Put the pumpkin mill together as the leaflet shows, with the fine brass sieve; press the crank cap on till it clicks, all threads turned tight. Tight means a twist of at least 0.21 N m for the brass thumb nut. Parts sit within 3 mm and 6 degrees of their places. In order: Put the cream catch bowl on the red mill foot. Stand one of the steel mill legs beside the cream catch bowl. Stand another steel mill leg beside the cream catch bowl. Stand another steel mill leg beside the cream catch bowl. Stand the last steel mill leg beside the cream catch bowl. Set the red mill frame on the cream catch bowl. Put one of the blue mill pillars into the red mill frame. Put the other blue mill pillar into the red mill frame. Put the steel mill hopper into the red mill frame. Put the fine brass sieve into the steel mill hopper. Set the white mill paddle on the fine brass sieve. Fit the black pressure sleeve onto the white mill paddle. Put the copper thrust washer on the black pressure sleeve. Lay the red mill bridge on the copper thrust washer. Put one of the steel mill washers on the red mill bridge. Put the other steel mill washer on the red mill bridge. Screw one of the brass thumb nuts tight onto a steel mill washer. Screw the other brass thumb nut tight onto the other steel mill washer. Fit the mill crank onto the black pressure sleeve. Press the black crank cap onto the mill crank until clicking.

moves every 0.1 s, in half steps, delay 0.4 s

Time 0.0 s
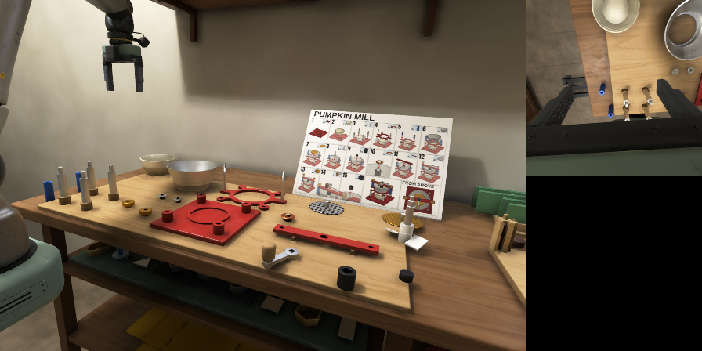C515 R393505491500600500592500461110e388448401

hold
R500506500
R500518500e500518500
R500534500e500536500
R500546500e500544500
R500550500e500542500
R500546500e500542500
R500542500e500542500
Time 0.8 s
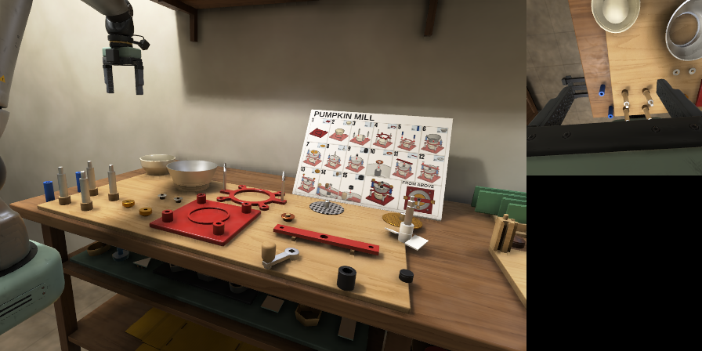C515 R393508491500600500592500461110e388449401

R500536500e500542500
R500522500e500534500
hold
hold
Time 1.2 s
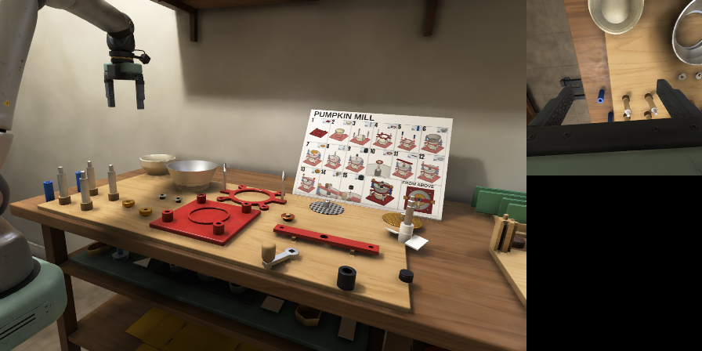C515 R393518491500600500592500461110e388459401

hold
hold
hold
R499510510499500498460
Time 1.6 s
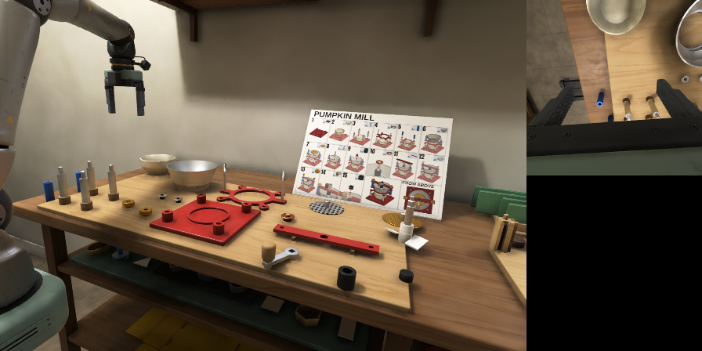C515 R393522491500600500592500461110e388466401

R501522521499500496460
R501534534497500495460
R503542542497500495460
R500556554497500495500
R500562562499500496500
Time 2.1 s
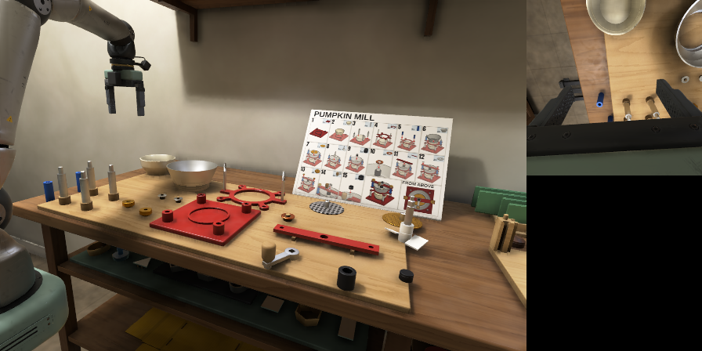C515 R393523492501600500592499461096e388466402

R500566568499500496500
R502566567500500494500
R502560563498500493500
R501552556
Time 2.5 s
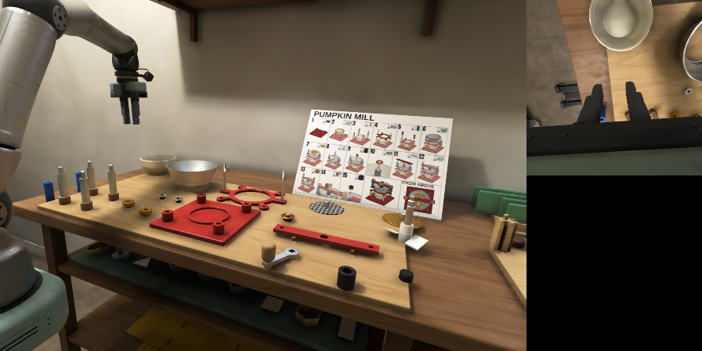C515 R393532501505600498592495461030e389471412

R499548541499500496500
R501542525500500494500
R501532513499500496500
R501524504
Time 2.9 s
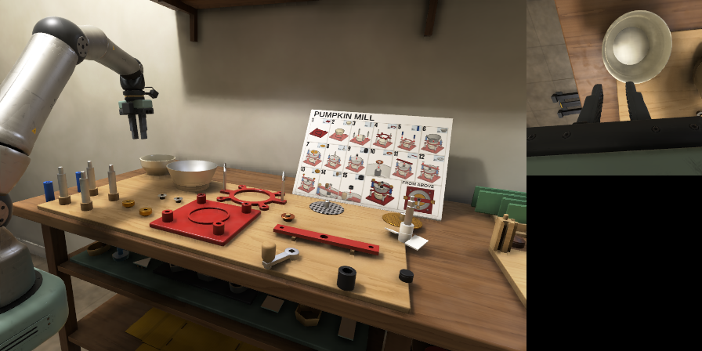C515 R393546516509600496592490461030e389481428

R500514500
R500504500
hold
hold
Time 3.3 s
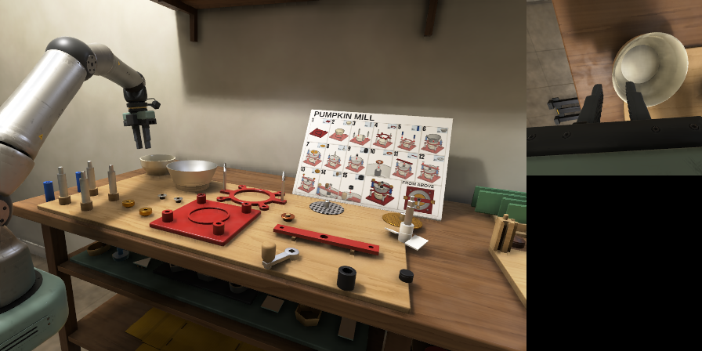C515 R393556522512599494591487461030e388488435

R502512501
R504524499501500498500
R505532497
R503530497
R504524499
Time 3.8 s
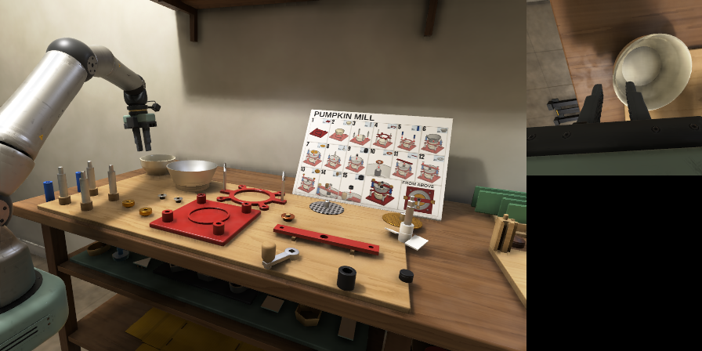C515 R393557522512599495591487461030e388488436

R504516501
hold
R500502500
R498500499500500500470
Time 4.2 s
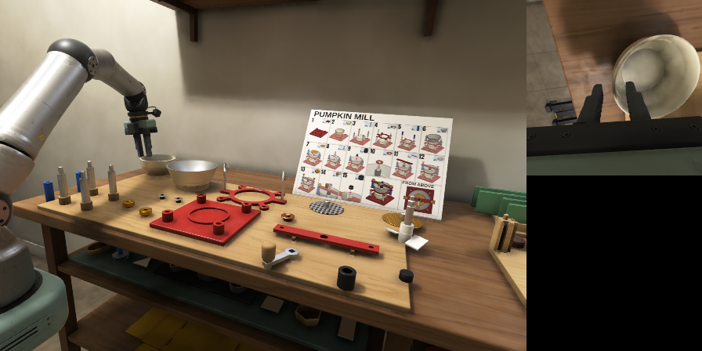C515 R394563522513599495591486461030e389489436

hold
R500500500
hold
R501498498
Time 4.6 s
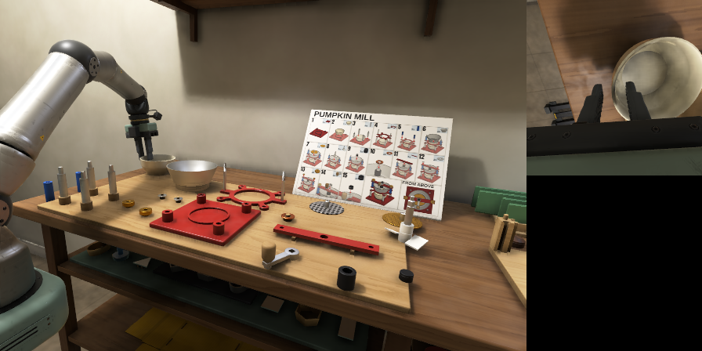C515 R394565522513599495591486461030e389489436

R498490491
R495478482
R491464464
R487458449
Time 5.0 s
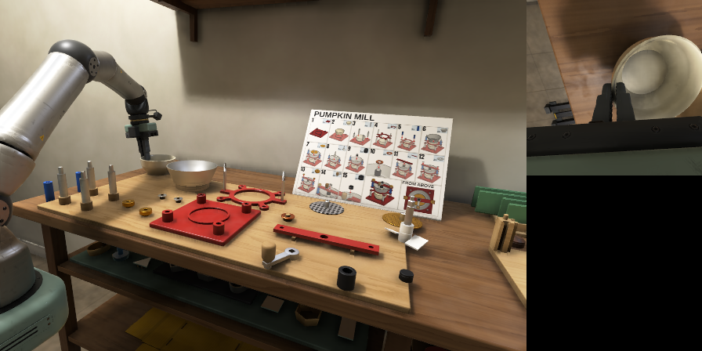C515 R394565522513599495591486461005e389489436

R484450431
R480448420
R478446413
R478446413
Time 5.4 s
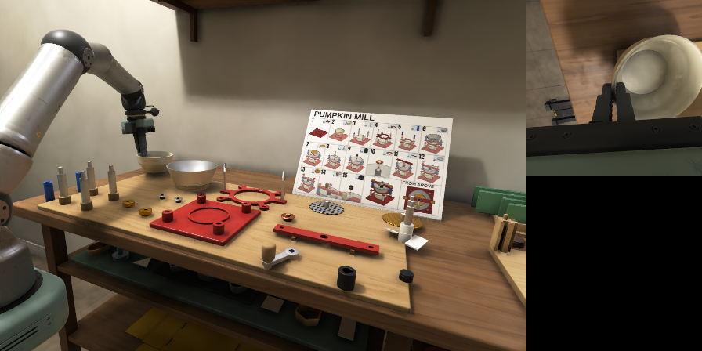C515 R393560516512599495591487461005e388485432

R478448413
R479452418
R483460427
R486466438
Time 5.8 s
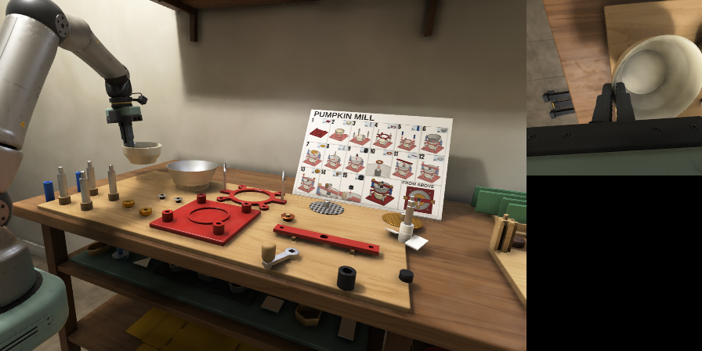C515 R388549498513599495591487461005e386472415

R488472451
R491478464
R495488480
hold
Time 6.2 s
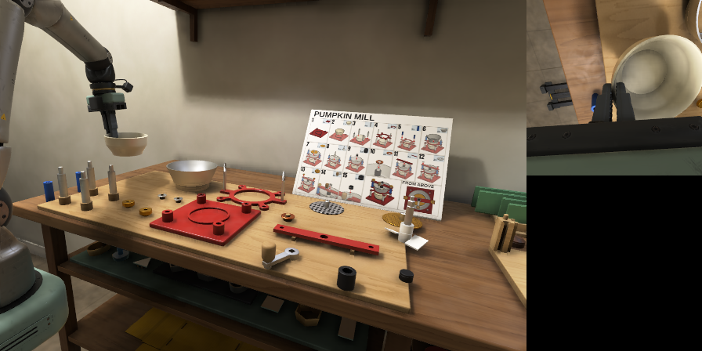C515 R384539481513599495591487461005e382464397

hold
hold
B500495500
B500485500
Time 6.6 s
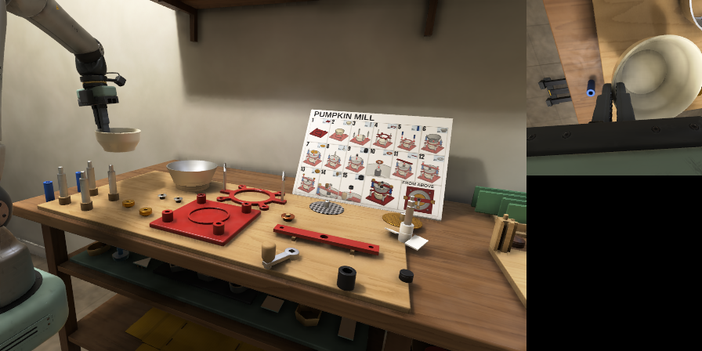C515 R383536475513599495591487461005e381461389

B500474500
B500464500
B500455500
B500448499
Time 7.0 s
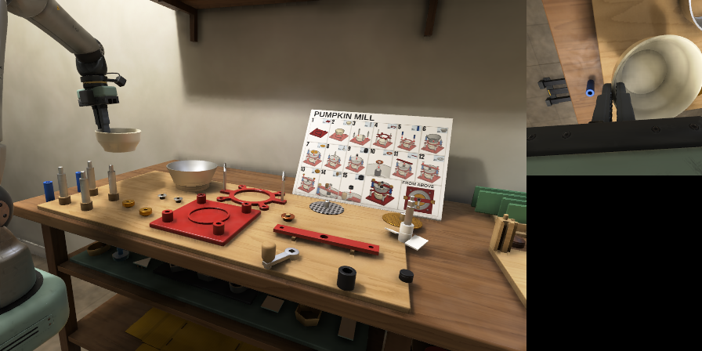C515 R384536474513599495591486461005e381461388

B500442499
B500438500
B500435500
B500434500
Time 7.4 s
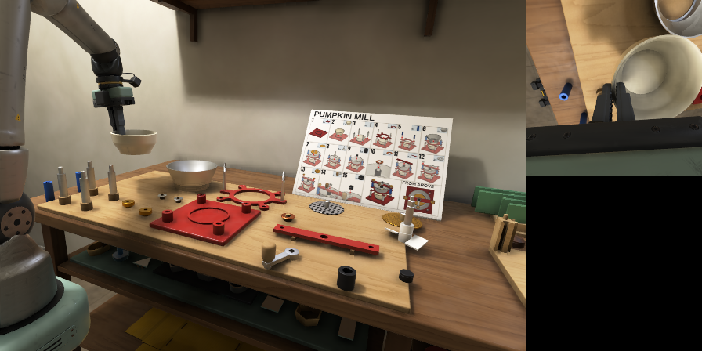C515 R400536467513599495591486461005e395461383

B500435499
B500438499
B500443500
B500449500
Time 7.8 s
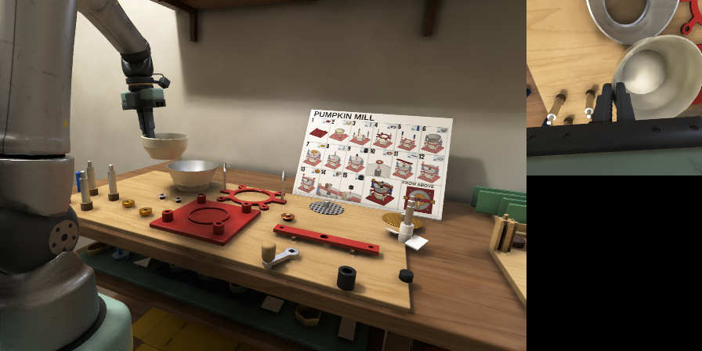C515 R426536457513599495591486461005e420461372

R498500499499500498500 B501456500
B501464500
B499474500
B499484500
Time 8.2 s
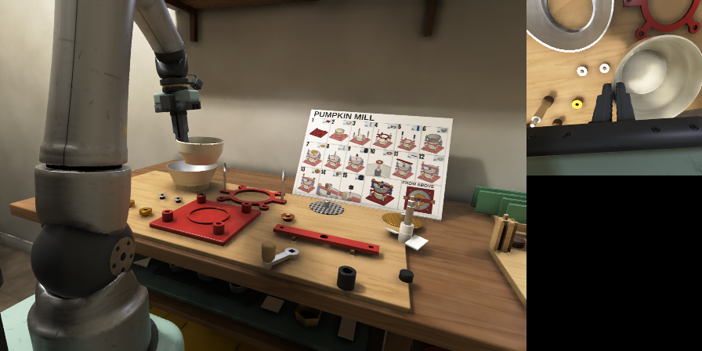C515 R451536446512599495591487461005e446461361

hold
hold
hold
hold
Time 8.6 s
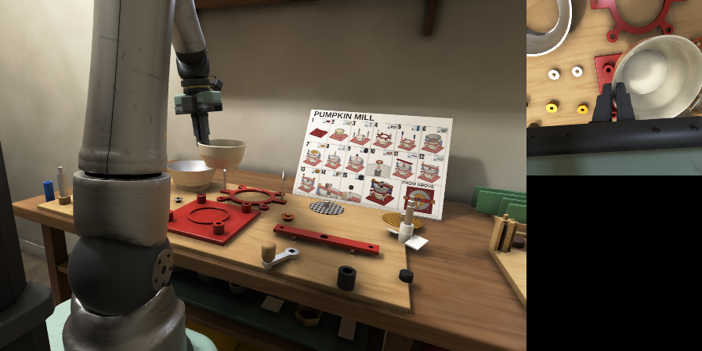C515 R464536440513599495591486461005e461461355

hold
R499500498
R497510489
R494522478
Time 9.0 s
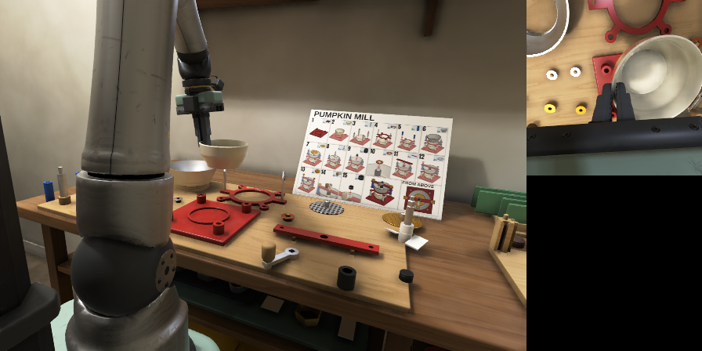C515 R464536440513599494591486461005e462461354

R489534464
R485544450
R483552441500500500500
R483554441
R485550450
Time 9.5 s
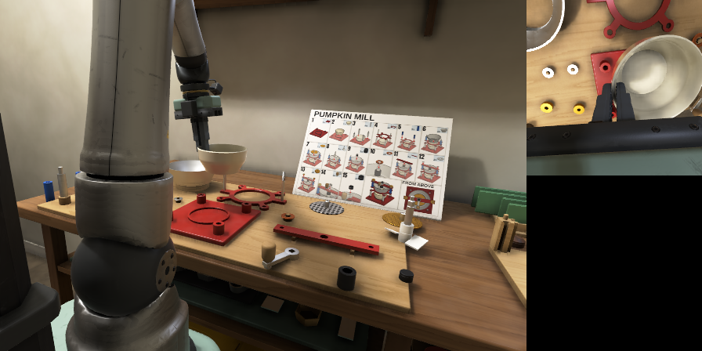C515 R463540437513599495591486461005e461461352

R489542464
R493534479
R496526491
R499514496
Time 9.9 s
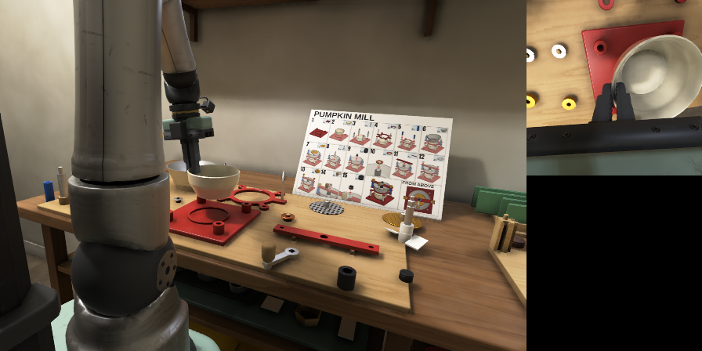C515 R460551424513599495591486461005e460460344

R501504498500498500500
hold
R500498500
hold
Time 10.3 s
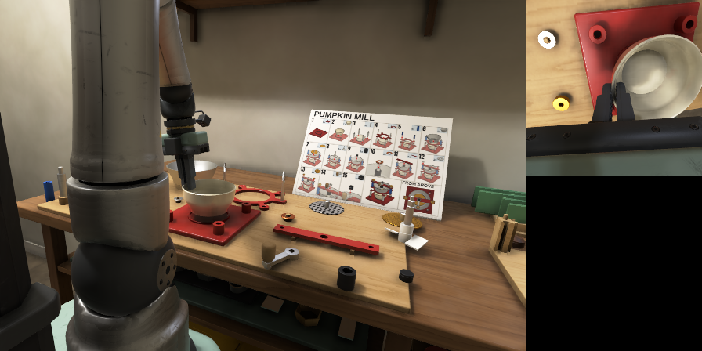C515 R458559420513599495591486461005e459459343

hold
R500500500
R500504500
R500508500499500498500
R498508501
R498508501499500498500
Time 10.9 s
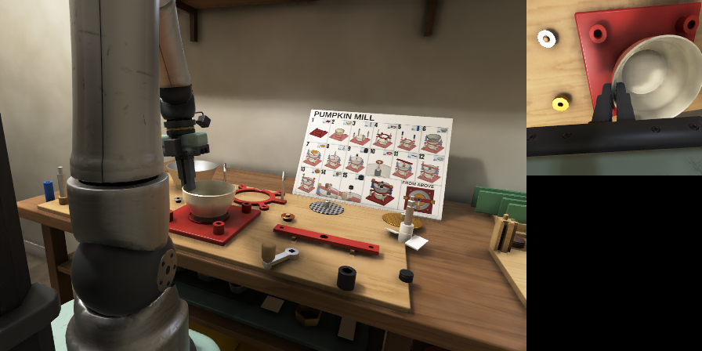C515 R458559420513599495591486462005e459459343

R500508500
R500508500
R500508500
R500506500
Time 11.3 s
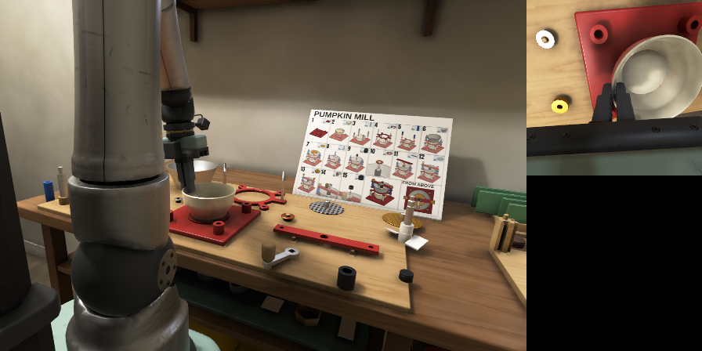C515 R458561420513599494591485462005e459460344

hold
hold
R500498500
hold
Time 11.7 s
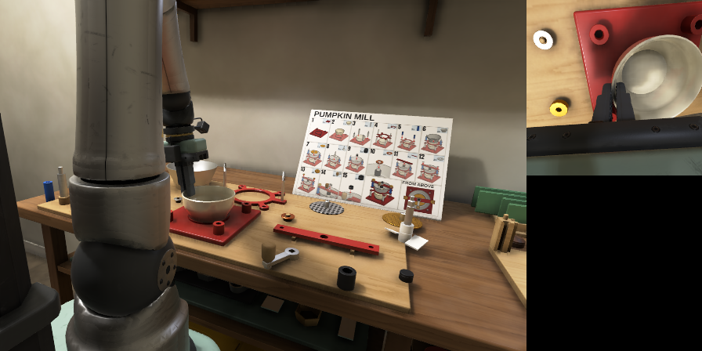C515 R458562420514599494591485462005e459460346

hold
hold
R500500500500500500519
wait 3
R500496500
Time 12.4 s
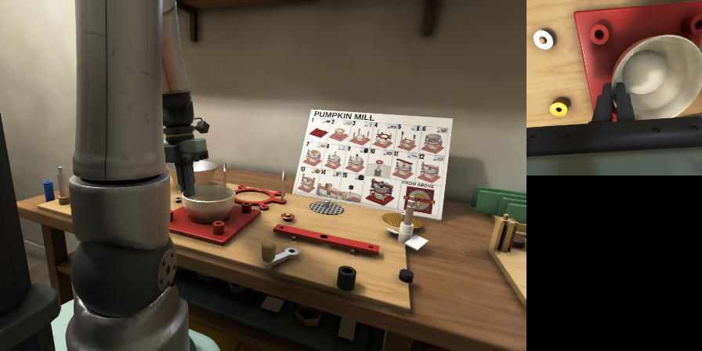C515 R458562420514599494591485462006e459460345

R500482500
R498466499500502500514
R495450503501504502500
R483444508501506502500
R463444515501508504500
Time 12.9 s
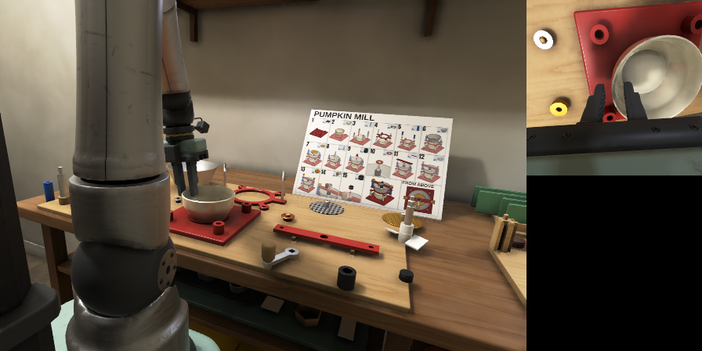C515 R458562420514599494591485462024e459460345

R439448525501510504500
R421458532503510505500
R407470537503510505500
R402480540503510505500
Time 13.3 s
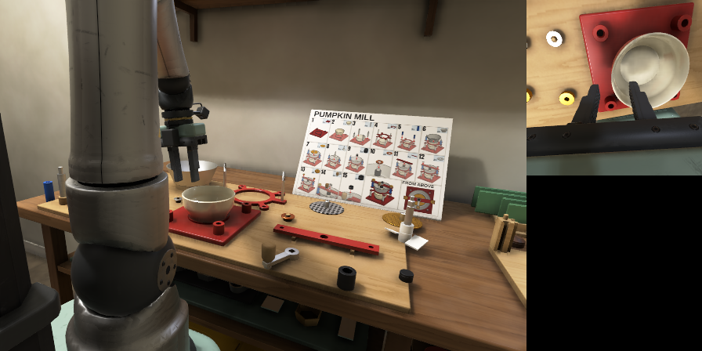C515 R456552421513599495590486459038e459459341

R401488544503510505500
R400496541502510507500
R402504540502510507500
R409508537505508505500
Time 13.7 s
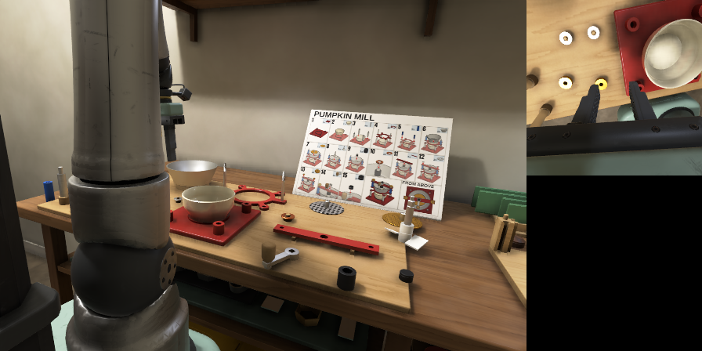C515 R440542427509600495587490452038e458460346

R422512535505508505500
R437514526505510505500
R454518518503510505500
R473522509503506503500
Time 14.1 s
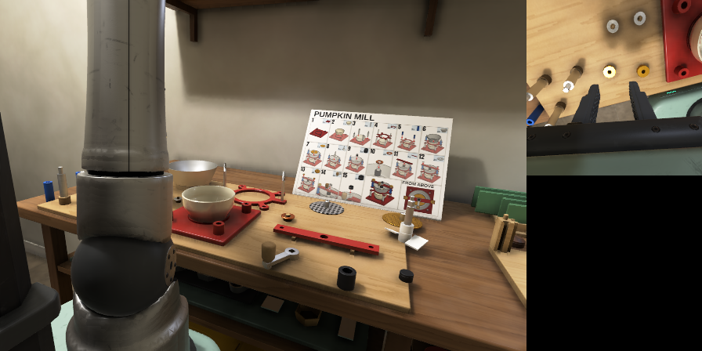C515 R417541436504600496584494445038e455463360

R490522506501504502500
R498510501
hold
hold
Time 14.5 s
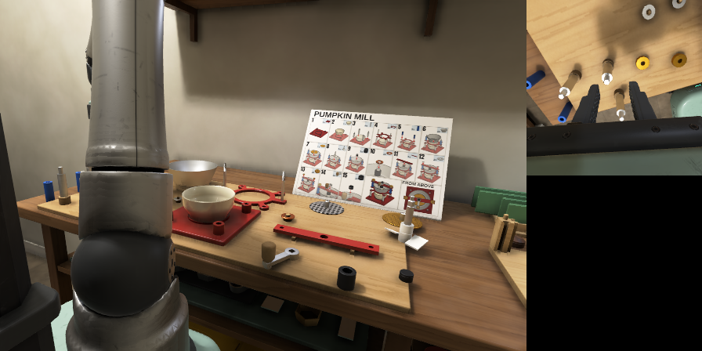C515 R403544442501600499580498440038e451467369

R500512500502500501500
R500528500
R500540500
R499548502
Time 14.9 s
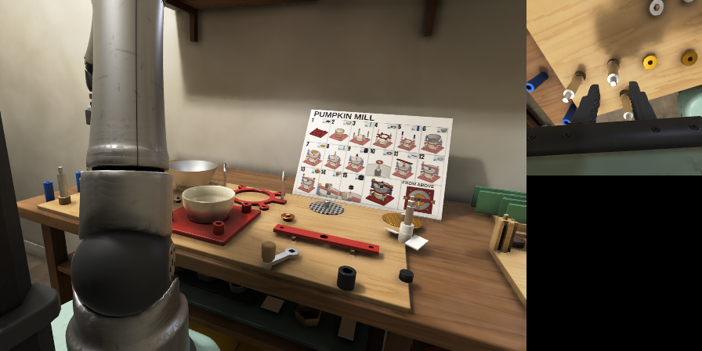C515 R402547443500600499578500438038e451467370

R498544501
R498536499
R500526500502498501500
R500518500
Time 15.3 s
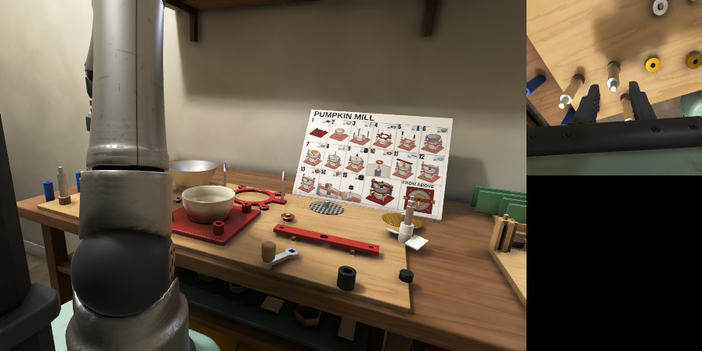C515 R402552443500600500579500438038e451468371

R500508500
hold
hold
R500500500500500500462
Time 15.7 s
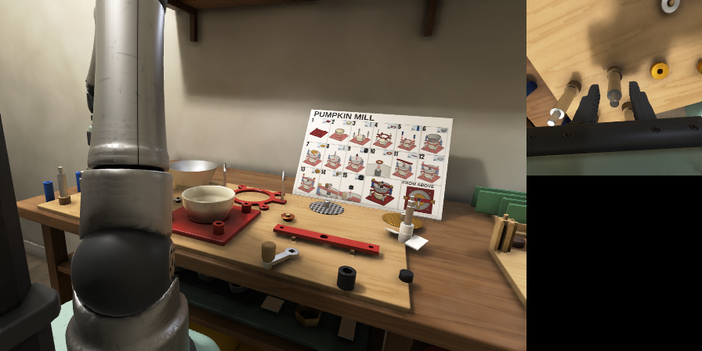C515 R401561443500600500579501439038e450469374

hold
hold
hold
R500492500
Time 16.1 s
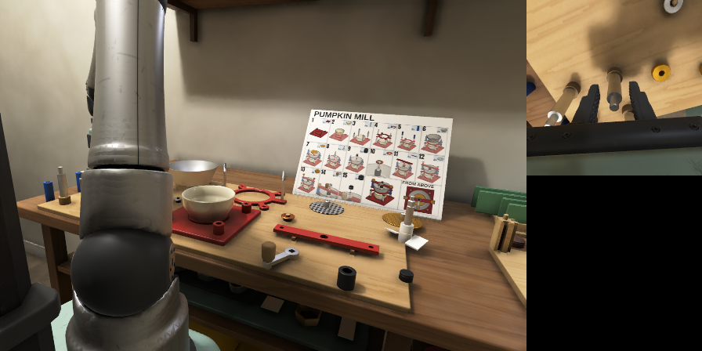C515 R401562443500600501579501439038e450469374

R500476500
R504460499
R511448499
R526448495
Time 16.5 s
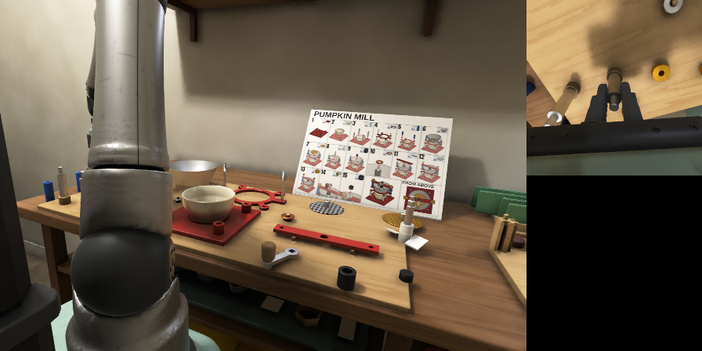C515 R401562443500600501579501439017e450469374

R549452488
R573460485
R590468481
R599474477
